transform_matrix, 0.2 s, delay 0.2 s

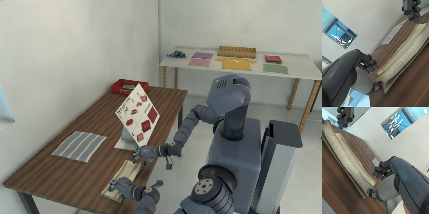R 498 -102 831, 57 0 -82, 75 41 52, 34, tips 15 22 125, 21 72 126, 4 72 125, -13 72 121, -28 74 109. L 500 103 831, 57 0 -82, -77 33 -54, 33, tips 15 -23 124, 21 -71 125, 4 -71 125, -13 -71 122, -28 -73 109. Base. Camera 47 696 1703, 32 -80 -50, -93 -36 -1
right matrix: -0.335 0.748 0.573 0.498 0.912 0.410 -0.001 -0.102 -0.235 0.522 -0.820 0.831; gripper: 0.034; thumb: 0.015 0.022 0.125; index: 0.021 0.072 0.126; middle: 0.004 0.072 0.125; ring: -0.013 0.072 0.121; little: -0.028 0.074 0.109
left matrix: -0.274 -0.773 0.572 0.500 -0.943 0.333 -0.002 0.103 -0.189 -0.540 -0.820 0.831; gripper: 0.033; thumb: 0.015 -0.023 0.124; index: 0.021 -0.071 0.125; middle: 0.004 -0.071 0.125; ring: -0.013 -0.071 0.122; little: -0.028 -0.073 0.109
base: 0.000 0.000 0.000

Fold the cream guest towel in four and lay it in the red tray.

right matrix: -0.335 0.748 0.573 0.482 0.912 0.410 -0.002 -0.102 -0.236 0.522 -0.820 0.858; gripper: 0.045; thumb: 0.015 0.017 0.125; index: 0.021 0.077 0.125; middle: 0.004 0.077 0.125; ring: -0.013 0.078 0.121; little: -0.028 0.079 0.109
left matrix: -0.275 -0.773 0.572 0.484 -0.943 0.333 -0.002 0.103 -0.189 -0.540 -0.820 0.858; gripper: 0.045; thumb: 0.015 -0.017 0.124; index: 0.021 -0.077 0.125; middle: 0.004 -0.077 0.126; ring: -0.013 -0.078 0.122; little: -0.028 -0.079 0.109
